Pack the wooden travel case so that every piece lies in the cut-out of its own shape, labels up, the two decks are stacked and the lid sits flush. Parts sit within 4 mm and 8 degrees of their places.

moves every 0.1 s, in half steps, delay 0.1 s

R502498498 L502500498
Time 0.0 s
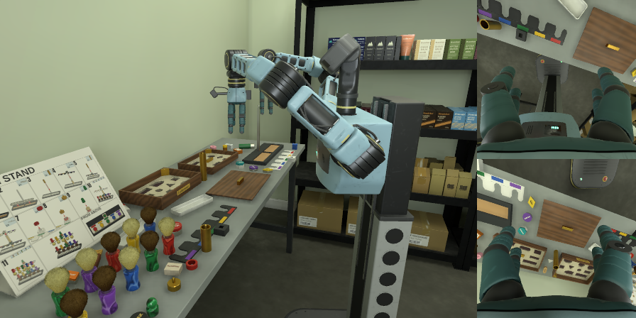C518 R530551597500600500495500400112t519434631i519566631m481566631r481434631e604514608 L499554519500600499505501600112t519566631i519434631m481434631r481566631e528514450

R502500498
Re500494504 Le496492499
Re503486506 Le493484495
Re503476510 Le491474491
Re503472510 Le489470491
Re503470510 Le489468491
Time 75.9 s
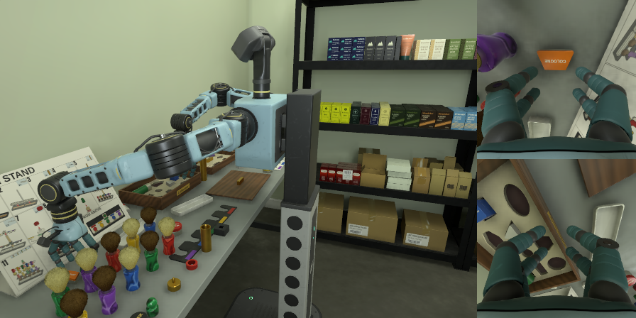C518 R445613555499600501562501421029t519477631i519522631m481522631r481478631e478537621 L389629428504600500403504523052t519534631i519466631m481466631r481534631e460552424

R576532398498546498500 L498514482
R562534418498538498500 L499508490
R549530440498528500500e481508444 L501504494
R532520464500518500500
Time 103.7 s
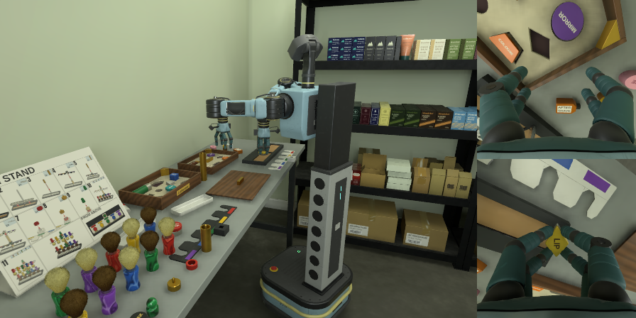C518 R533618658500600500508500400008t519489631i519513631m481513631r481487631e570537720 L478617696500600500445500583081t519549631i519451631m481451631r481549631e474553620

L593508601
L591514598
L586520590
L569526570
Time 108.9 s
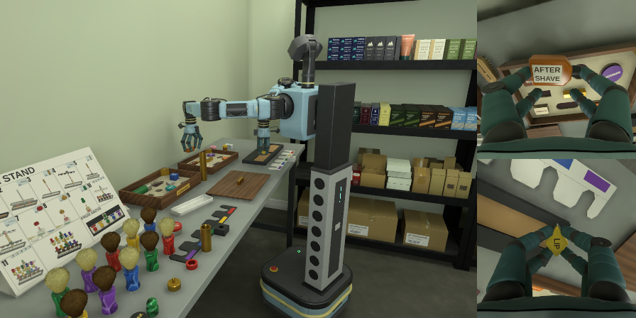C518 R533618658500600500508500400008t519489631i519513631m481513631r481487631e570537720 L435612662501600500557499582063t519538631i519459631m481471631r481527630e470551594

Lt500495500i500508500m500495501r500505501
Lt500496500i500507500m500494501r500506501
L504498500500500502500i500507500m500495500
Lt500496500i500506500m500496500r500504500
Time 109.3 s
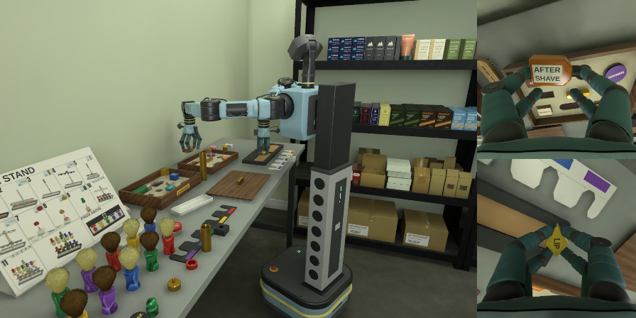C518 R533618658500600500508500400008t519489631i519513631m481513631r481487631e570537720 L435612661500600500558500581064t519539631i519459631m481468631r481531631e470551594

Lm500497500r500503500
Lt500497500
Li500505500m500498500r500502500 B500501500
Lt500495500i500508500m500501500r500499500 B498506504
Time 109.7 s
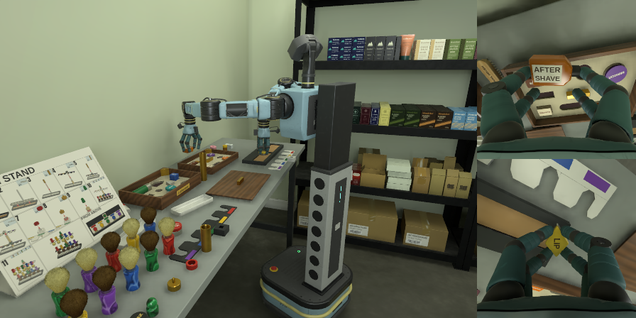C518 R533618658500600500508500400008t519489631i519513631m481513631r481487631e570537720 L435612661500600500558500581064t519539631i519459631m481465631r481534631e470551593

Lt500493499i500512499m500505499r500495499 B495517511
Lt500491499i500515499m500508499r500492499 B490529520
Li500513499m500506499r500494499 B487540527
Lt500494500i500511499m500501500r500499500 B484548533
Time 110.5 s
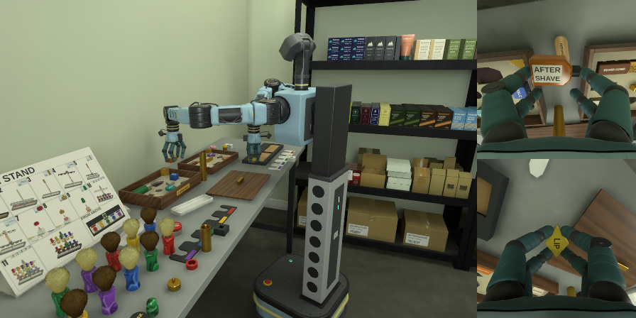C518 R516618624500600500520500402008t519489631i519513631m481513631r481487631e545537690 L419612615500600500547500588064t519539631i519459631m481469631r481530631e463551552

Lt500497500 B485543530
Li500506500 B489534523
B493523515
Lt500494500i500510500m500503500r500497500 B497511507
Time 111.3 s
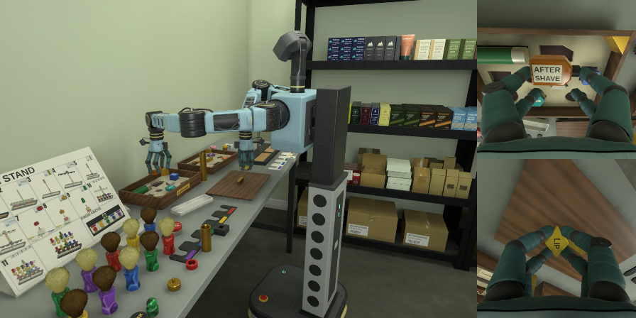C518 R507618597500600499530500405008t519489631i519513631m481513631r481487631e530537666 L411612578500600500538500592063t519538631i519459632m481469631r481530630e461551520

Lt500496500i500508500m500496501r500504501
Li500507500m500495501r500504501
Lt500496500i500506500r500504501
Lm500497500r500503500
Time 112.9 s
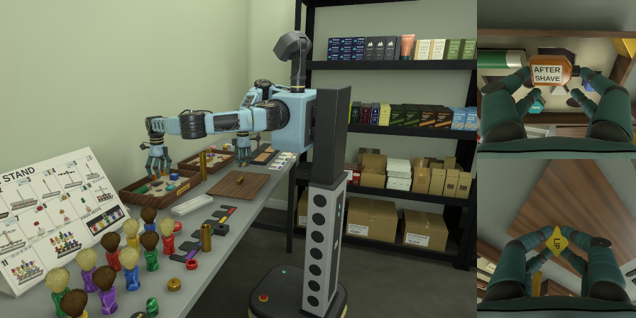C518 R503615606500600499538500408008t519489631i519513631m481513631r481487630e533536672 L411618578500600500538500592064t519539631i519459631m481467631r481532631e461553521

R451478629502464502500 L502540500i500506500
R450482631502464502500 L502530500r500502500
R450486631502464502500 L502520500r500501500
R450490631502464500500 L502514500t500498500i500503500
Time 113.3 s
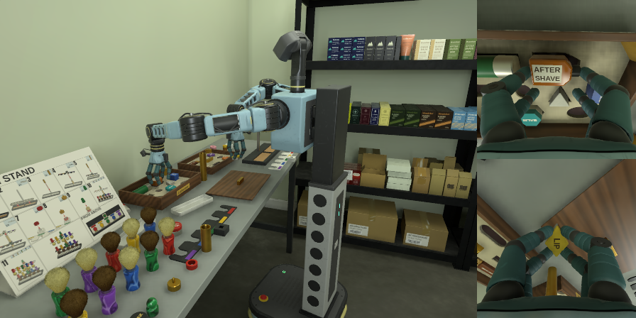C518 R495612625500600499555499417008t519489631i519513631m481513631r481487630e541536683 L410626578500600500538500592064t519539631i519459631m481464631r481534631e461556522

R450492631502464500500 L502510500t500499500i500501500r500499500
R450496631500464500500 L502506500t500502500i500498500m500498500r500501500
R450500633500464502500 Lt500504500i500496500m500496500r500504500
R448504633500462502500 Lt500506500i500493500m500491500r500511500
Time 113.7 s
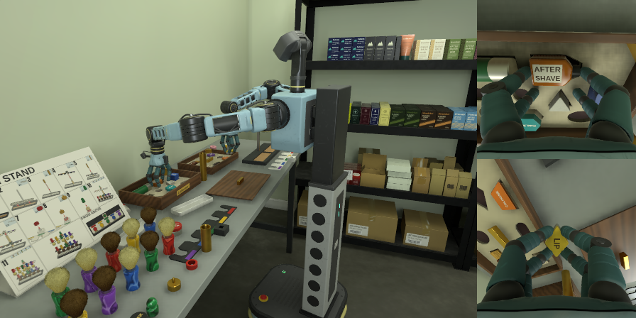C518 R486610648501600499572499430008t519489631i519513631m481513631r481487630e548539690 L410628578500600500538500592067t519541631i519458631m481464631r481534631e461557522

R448508631502462502500 Lm500490500r500513500
R449510629502464502500 L504492501t500502500i500497500m500491500r500512499
R451514623502466502500 L502478502i500502500m500494500r500507499
R459524608502470502500 L502456500t500499500m500498500r500501500
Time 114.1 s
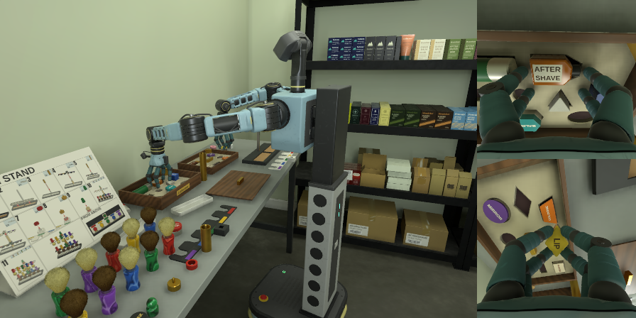C518 R478611666500600499583499444008t519489631i519513631m481513631r481487630e549542691 L410628578500600500539500592077t519545631i519452631m481456631r481545631e461557522

R468540583502476502500 L502436500i500503500m500501500r500498500
R481552555502484502500 L504430500m500502500r500497500
R490556529 L504438500
R496548513
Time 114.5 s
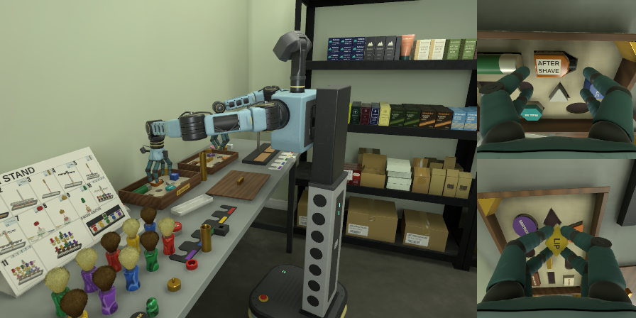C518 R472617680501600499590499456008t519489631i519513631m481513631r481487630e547547690 L410620579500600500539500592074t519545631i519455631m481454631r481546631e461554521

L504488500m500501500
R502514500 L504504500
L502508500
hold
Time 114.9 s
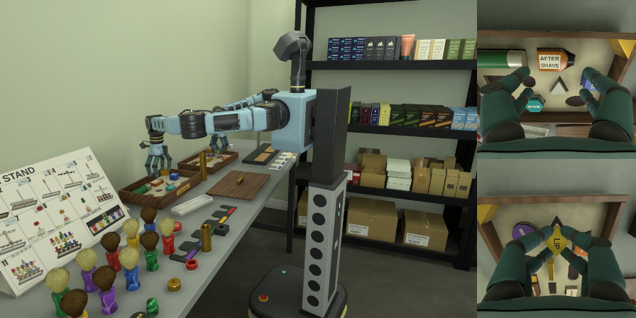C518 R471623682500600500590500457008t519489631i519513631m481513631r481487630e546550689 L411616578500600500538500592073t519545631i519455631m481455631r481545631e461553520

hold
hold
R502508502500496500500 L504488501
R502516502500492500500 L504478501
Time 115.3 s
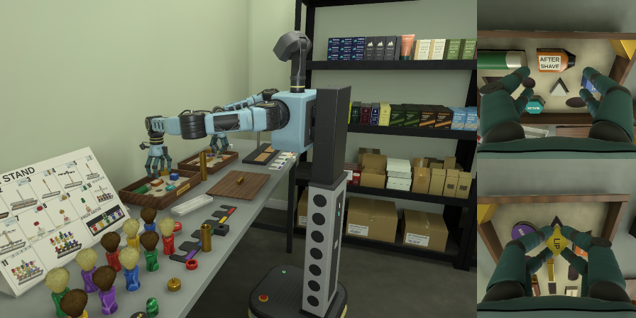C518 R471623682500600500591500458008t519489631i519513631m481513631r481487630e546550689 L410617578500600500538500592073t519545631i519455631m481455631r481545631e461553520

R504522501 L504478501
R504522501
R504520500 L504492500
R502516500t499506498i501489496m501488495r501512495
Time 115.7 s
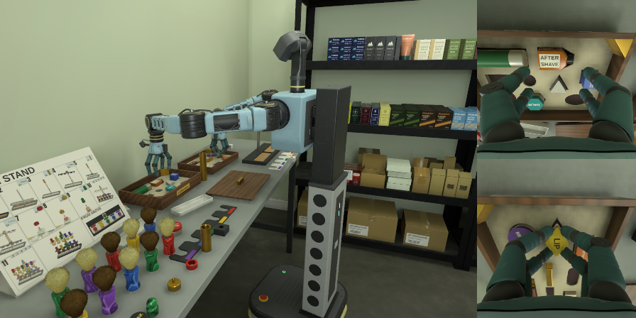C518 R472627682500600500592500461008t519489631i519513631m481513631r481487630e546552689 L411614579500600500538500592073t519545631i519455631m481455631r481545631e461552520

R502512500t500502499i500496498m500496498r500504498
R502508500t500499500i500501500m500501500r500499500 L502498500
Rt500497500i500503500m500503500r500497500
Rt500495500i500505500m500505500r500495500
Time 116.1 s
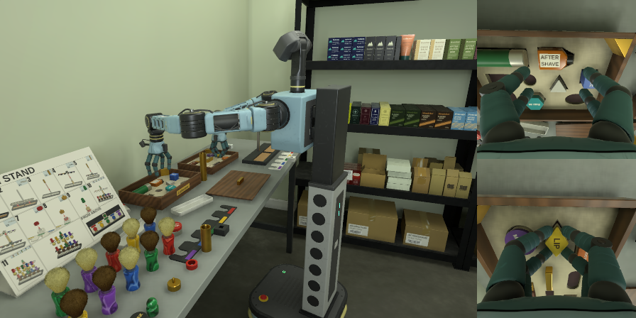C518 R471629682500600500592500461012t519487631i519515631m481515631r481485631e545553689 L410614578500600500538500592073t519545631i519455631m481455631r481545631e461552520

Rt500492500i500507500m500507500r500493500
R504496500t500492500
R504480500t500495500i500502500m500502500r500498500
R504456500
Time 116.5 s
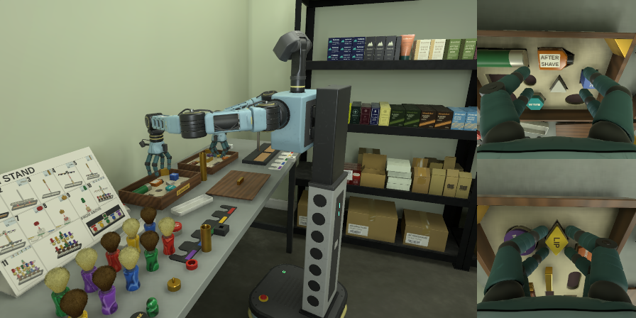C518 R471628682500600500592500461025t519480631i519521631m481521631r481480631e545553689 L410614578500600500538500592073t519545631i519455631m481455631r481545631e461552520

R502420500t500501500e506458503
R502388500
R504364501
R504354500t500495500i500505500m500505500r500494500
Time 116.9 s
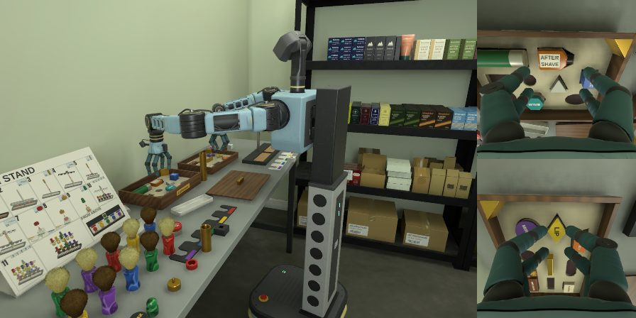C518 R471614682500600500592500461024t519480631i519520631m481520631r481480631e547545690 L410614578500600500538500592073t519545631i519455631m481455631r481545631e461553520

R504356501
R505366507500498500500i500505500m500505500
R511396527500490500500
R518428552500480500500
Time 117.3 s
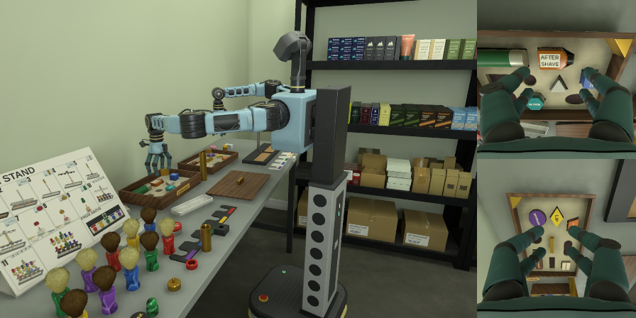C518 R472593683499600500592501462034t519475631i519525631m481525631r481475631e549536690 L410614578500600500538500592073t519545631i519455631m481455631r481545631e461553520

R530460581500468500500
R539482604500458500500
R551494617500450500500
R559498620500448500500
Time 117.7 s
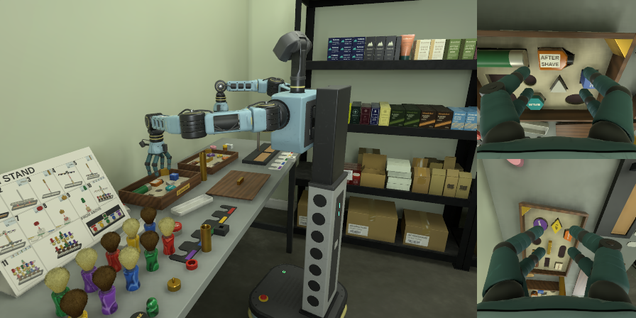C518 R476588697499600499598500481035t519475631i519525631m481525631r481474631e554536693 L410614578500600500538500592073t519545631i519455631m481455631r481545631e461553520

R566500615502446500500
R572500610502446500500
R579500601502446500500
R584500596502446500500
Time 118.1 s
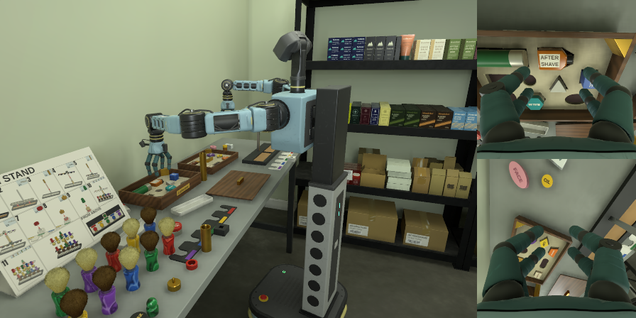C518 R486588715500600500600501509035t519475631i519525631m481526631r481474631e562537698 L410614578500600500538500592073t519545631i519455631m481455631r481545631e461553520

R591500588502446500500e566502526
R599500583500446500500e570504526
R606504574500446500500e578506525
R609510569500446500500e583508520
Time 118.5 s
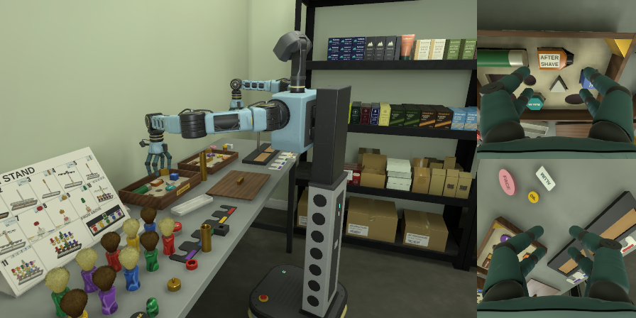C518 R501588728499600500593501537035t519475631i519525631m481526631r481474631e574538703 L411614579500600500538500592073t519545631i519455631m481455631r481545631e461552520

R606530560502450500500e579518519
R601554548502456500500e576526515
R587586536500462498500e564534510
R576610527500468498500
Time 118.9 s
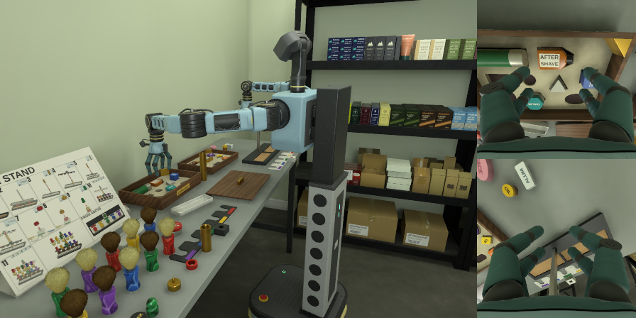C518 R516595737499600500580501559035t519475631i519525631m481526631r481474631e587541706 L411614579500600500538500592073t519545631i519455631m481455631r481545631e461552520

R567622522500474500500
R558620517500478500500
R550598512500482500500
R537574508500486500500
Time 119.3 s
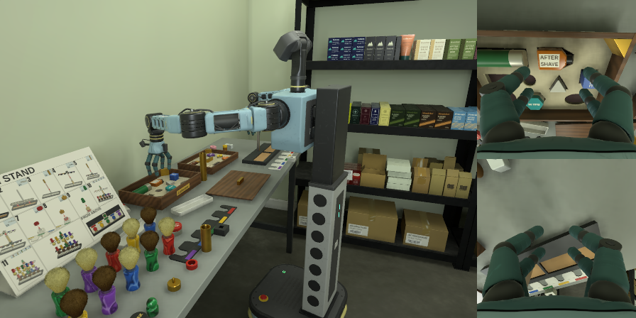C518 R525614740500600500572500570035t519475631i519525631m481526631r481474631e593547706 L411614579500600500538500592073t519545631i519455631m481455631r481545631e461552520

R525544503
R512522501
hold
hold
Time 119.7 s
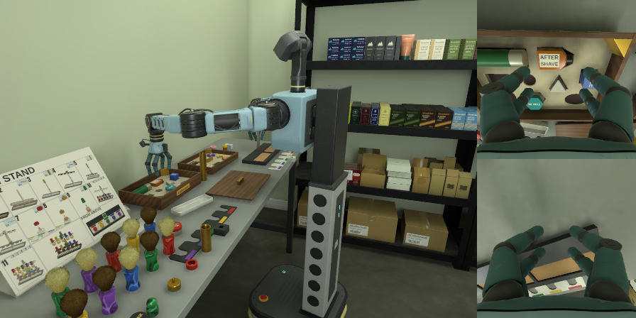C518 R528619741500600499569500572035t519475631i519525631m481526631r481474631e595549706 L411614579500600500538500592073t519545631i519455631m481455631r481545631e461552520

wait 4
R500498496
hold
hold
hold
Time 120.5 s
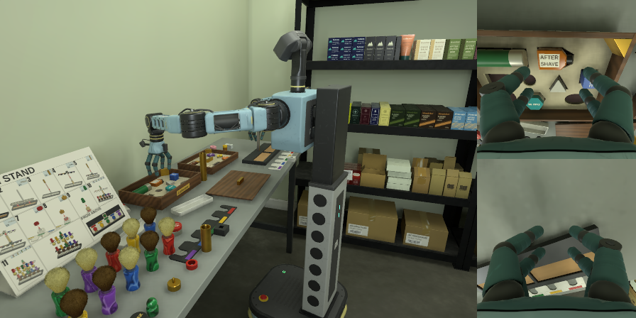C518 R528619741500600500569500572035t519475631i519525631m481526631r481474631e595549706 L411614579500600500538500592073t519545631i519455631m481455631r481545631e461552520

hold
R502498498 B503499505
B513495518
L500500498 B527490535
B537487548
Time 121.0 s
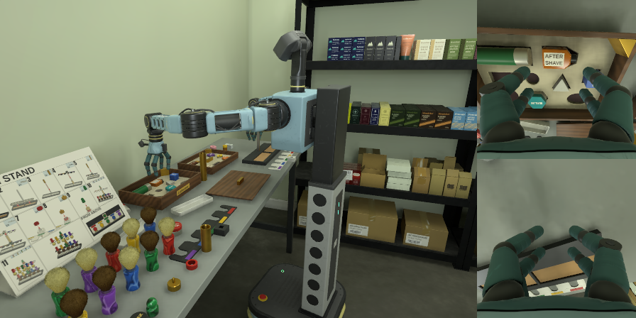C518 R522618741499600500567500574035t519475631i519525631m481526631r481474631e591549708 L410614575499600500536500593073t519545631i519455631m481455631r481545631e461552520

B541486553
B538487550
B529489538
B514495519
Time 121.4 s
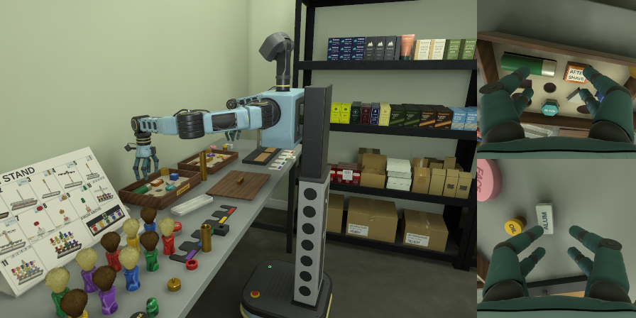C518 R486620747501600499555500583035t519475631i519525631m481526631r481474631e562549722 L399615566500600499522500598073t519545631i519455631m481455631r481545631e459552518

hold
hold
hold
hold
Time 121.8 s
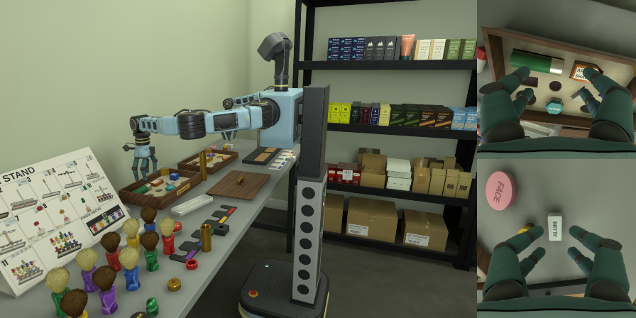C518 R484619745500600500554500584035t519475631i519525631m481526631r481474631e556549724 L400614563499600500520500598073t519545631i519455631m481455631r481545631e460552516

hold
hold
hold
hold
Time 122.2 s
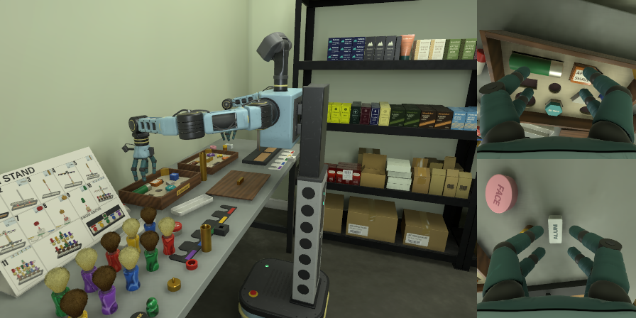C518 R483619746500600499554500584035t519475631i519525631m481526631r481474631e556549724 L399614564500600500520500598073t519545631i519455631m481455631r481545631e459552516

hold
hold
hold
hold
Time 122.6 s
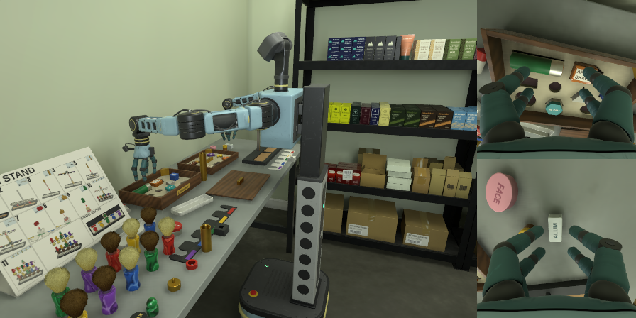C518 R483619746500600500554500584035t519475631i519525631m481526631r481474631e555549724 L399614564500600500520500598073t519545631i519455631m481455631r481545631e459552516

hold
R502512498 L515494488500494500500t500490500i500509500m500510500r500490500
R502526498 L529490476500484500500t500488500i500512500m500512500r500487500
R502542498 L553484459500472500500t500488500m500512500r500487500
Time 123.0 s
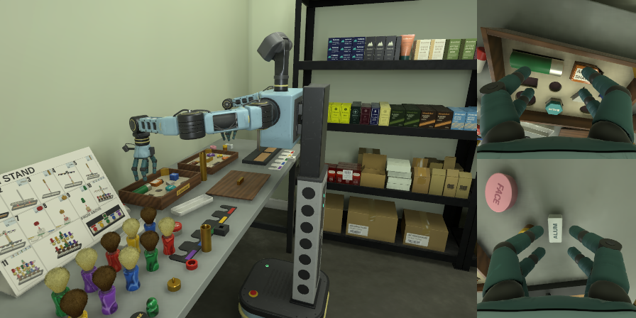C518 R483621746500600499554500584035t519475631i519525631m481526631r481474631e555549724 L400614563500600500518500598061t519538631i519461631m481461631r481539631e460552515

R501546496 L572480443500462500500t500489500i500512500m500512500r500488500
R503542496 L586476431500454500500t500498500i500503500m500503500r500497500
R504534498t500505500i500495500m500495500r500504500 L593474424500450498500t500494499i500509499m500509499r500491499
R502524498 L597474422500446498500t500499500i500502500m500501500r500499500
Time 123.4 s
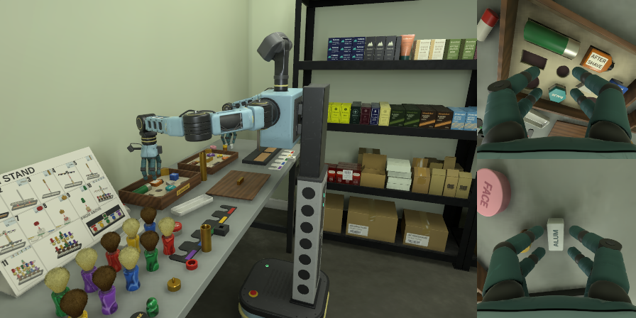C518 R483627745500600499554500584035t519475631i519525631m481526631r481474631e554551724 L410611555499600500499500600045t519530631i519469631m481470631r481530631e466551505

R502516500t500505500r500504500 L599476421500446498500t500494499i500508498m500508498r500493499
Rt500505500i500495500m500495500r500504500 L599478423500446498500t500498500i500502500m500501500r500499500
Rt500505500i500495500m500495500r500504500 L599478423502446498500t500497499i500506499m500506499r500494499
Rt499500500i500498500r500504500 L601480423502446498500t500501501i500500501m500500501r500500501
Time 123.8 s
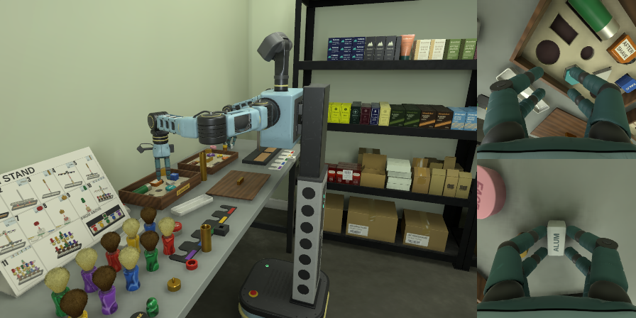C518 R483630745500600499554500584024t519480631i519520631m481520631r481479631e553552724 L425607543499600500471500596035t519526630i519474630m481474630r481526630e480550492

Rt500501500m500499500r500501500 L599480421500446498500m500499501r500501501
Rt500505498i500492497m500493497r500507498 L599482421500446496500t500501501
R500498498t500510496i500486495m500487495r500513496 L599484423500446496500i500499500e616502460
R500482500t500512495i500483493m500484493r500516494 L599486423500446496500i500499500e625504467
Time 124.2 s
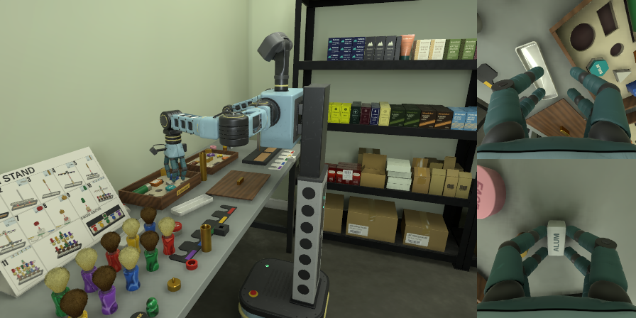C518 R483630745500600499554500584022t519481631i519519631m481518631r481480631e553552724 L440604531499600500445499583036t519527631i519474631m481474631r481526631e497549482

R500458498t500511496m500485494 L599486423500446498500e630506476
R502420498 L599488421500446498500e635506487
R499392492500496500500i500484494 L599488421500446498500e637506497
R494372481500490500500 L596492426500450498500e632506508
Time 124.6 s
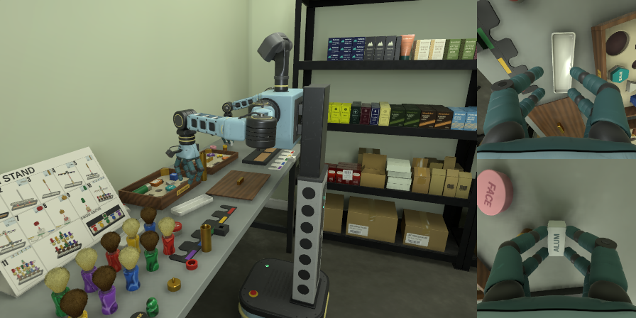C518 R483620745500600500554501584021t519482630i519519631m481518631r481481630e555550724 L457602518499600500421499561036t519526631i519474631m481474631r481526631e523550478

R486364467500482500500 L588494431500452498500e623504515
R480362454500476500500 L574494443500460498500e603502520
R475364445500472498500 L555496457500470498500e573504519
R470374433500468498500 L535496474500482498500
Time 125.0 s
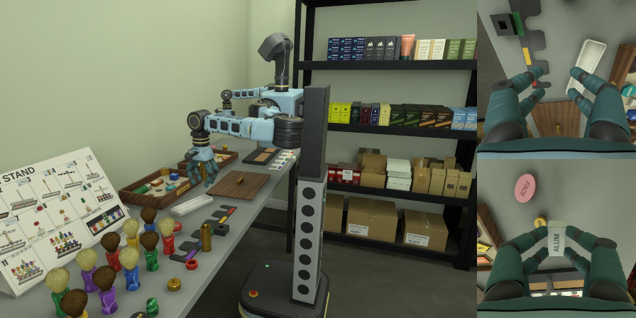C518 R481602741499600500546501589021t519482630i519519631m481518631r481481630e556546724 L468601510499600500410499544036t519526631i519474631m481474631r481526631e537551480

R464392424500462498500
R461414410500456500500
R458434402500452500500
R455450397500450500500 L502500498
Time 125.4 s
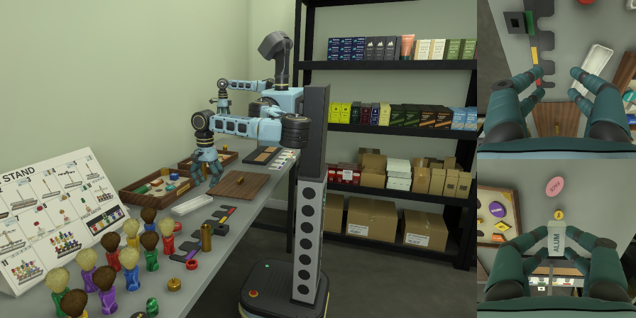C518 R474585727500600500524500597021t519482630i519519631m481518631r481481630e550539723 L471601507500600500408500538036t519526631i519474631m481474631r481526631e543551482

R455464395500448500500
R453476395500448500500
R453486395498448500500
R453494395498448500500
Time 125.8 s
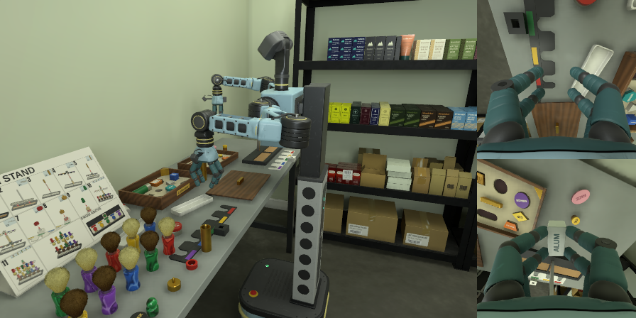C518 R468580713500600501500499600021t519482630i519519631m481518631r481481630e544537721 L471601507500600500408500538036t519526631i519474631m481474631r481526631e543551482

R453496395498448500500e440486469
R453498397498448500500 Le500498498
R453498397500448500500
R453498397500448502500
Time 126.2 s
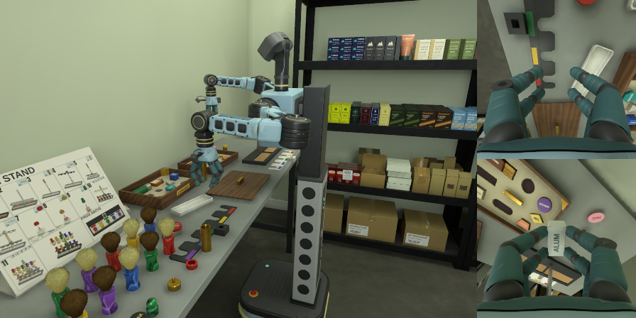C518 R460580696501600500472500596021t519482630i519519631m481518631r481481630e535535716 L471601507500600500408500538036t519526631i519474631m481474631r481526631e543552482

R455498395500448502500
R455498395498448502500
R455498395498448500500e433492446
R453500395498448500500e432494440 Le500502502
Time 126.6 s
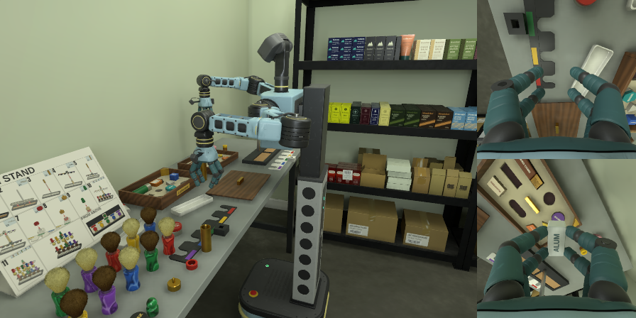C518 R453580680500600500446500584021t519482630i519519631m481518631r481481630e524534709 L471601507500600500408500539036t519526631i519474631m481474631r481526631e543551482

R453502397498448500500e434496436
R453514397500448502500e437504433
R455528399500448502500e441512431
R458556402500450502500e443522430
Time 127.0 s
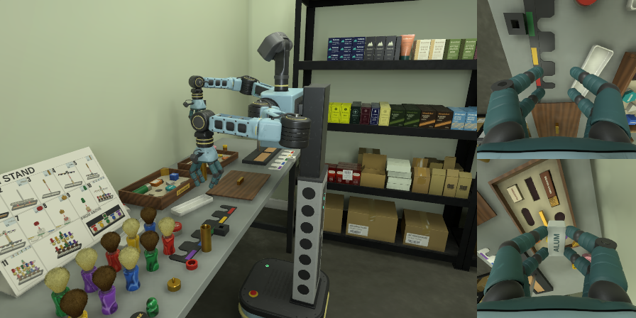C518 R444581662500600500423500564021t519482630i519519631m481518631r481481630e512534697 L471601507500600500408500538036t519526631i519474631m481474631r481526631e543551482

R458580404498452502500
R459596408498454502500
R459604408498454502500
R461602414500456502500
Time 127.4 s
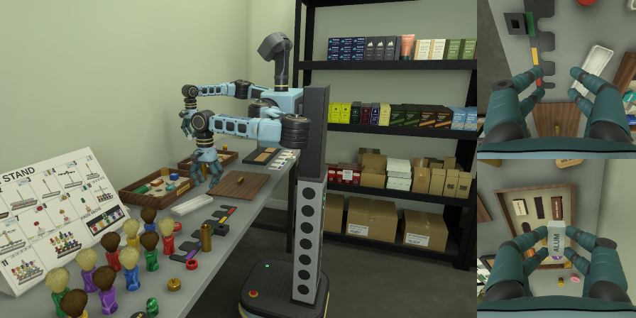C518 R438593649501600500411501545021t519482630i519519631m481518631r481481630e505538688 L471601507500600500408500539036t519526631i519474631m481474631r481526631e543551482

R466596420500458502500
R474578435500466502500
R480560450498474502500
R488536471
